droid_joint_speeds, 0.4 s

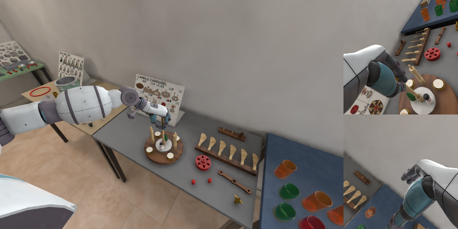R joints 1 113 15 120 91 -56 42, 560 -410 1332, 0 0 -100, 100 0 0, 119, tips 21 -14 152, 30 130 154, 6 130 155. L joints 60 66 -67 108 91 -43 -28, 601 245 987, 6 -10 -99, -51 85 -11, 0, tips 21 -48 153, 34 -64 154, 9 -69 154. Torso joints 568. Base. Head 18 42. Camera 107 26 1555, 71 23 -67, 31 -95 0

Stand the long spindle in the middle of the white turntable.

[0.00, 0.00, 0.00, 0.00, 0.00, 0.00, 0.00, 0.00, 0.000, 0.000, 0.000, 0.000, 0.000, 0.000, 0.000, 0.000, 0.000, -0.03, -0.01, -0.01, -0.02, -0.01, 0.03, -0.02, 1.00, 0.000, 0.000, 0.000, 0.000, 0.000, 0.000, 0.000, 0.000, 0.000, 0.000, 0.000, 0.000, 0.000, 0.00, 0.00]
